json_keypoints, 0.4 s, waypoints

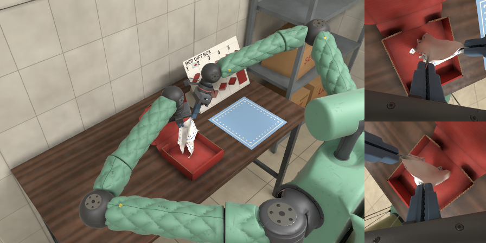R 700 -47 212, 1 48 -88, 82 -51 -27, 2. L 697 39 214, 10 -29 -95, -54 -82 19, 2. Base. Camera -81 777 1214, 53 -51 -68, -70 -72 0
{"right": {"points": [698.3, -104.6, 317.6, 690.7, -41.2, 215.4, 708.7, -52.3, 209.5]}, "left": {"points": [685.4, 73.6, 328.0, 691.1, 29.9, 215.8, 703.1, 48.2, 211.5]}, "base": [0.0, 0.0, 0.000]}

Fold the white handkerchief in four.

{"right": {"points": [683.3, -104.9, 289.1, 681.7, -40.4, 187.1, 702.9, -53.2, 181.8]}, "left": {"points": [659.3, 72.3, 297.4, 681.2, 28.0, 187.3, 695.1, 48.3, 184.7]}, "base": [0.0, 0.1, 0.000]}
